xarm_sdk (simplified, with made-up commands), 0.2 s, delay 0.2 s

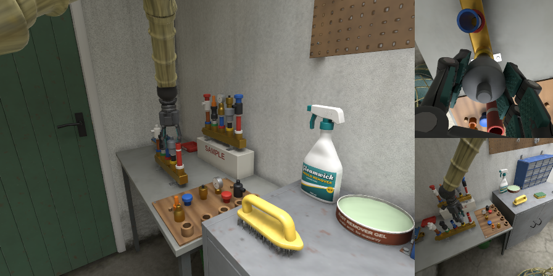R 835 -139 170, 0 0 -100, 30 -96 0, 45. Camera 15 -543 449, 92 27 -28, 27 -96 -4
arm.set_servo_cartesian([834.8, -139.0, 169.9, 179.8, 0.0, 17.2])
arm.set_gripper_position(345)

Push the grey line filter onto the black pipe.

arm.set_servo_cartesian([834.8, -139.4, 171.5, 179.8, -0.1, 17.2])
arm.set_gripper_position(422)
